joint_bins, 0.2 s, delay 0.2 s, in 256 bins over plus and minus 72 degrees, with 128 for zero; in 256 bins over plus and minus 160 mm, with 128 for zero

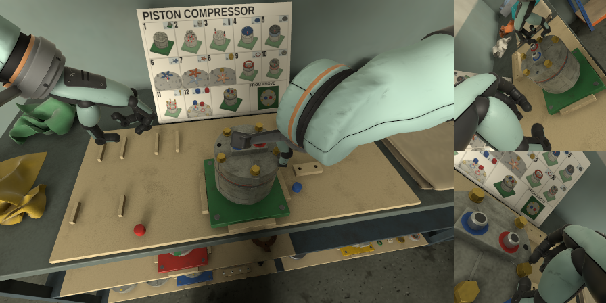R joints 130 61 -97 135 105 -98 145, 444 -102 161, 0 0 -100, 98 -21 0, 12, tips 12 22 90, 15 55 91, 6 37 57. L joints 123 89 -88 128 133 -60 14, 426 144 223, -1 0 -100, -44 90 1, 11, tips 15 -23 91, 14 -56 92, 5 -37 62. Torso joints 154. Base. Head -1 37. Camera 206 -1 459, 63 -1 -78, -2 -100 0

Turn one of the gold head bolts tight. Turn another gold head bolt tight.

128 128 128 128 128 128 128 35 128 128 128 128 128 129 128 128 128 128 128 128 128 128 128 128 37 128 128 128 128 128 128 128 128 128 128 128 128 128 128 128
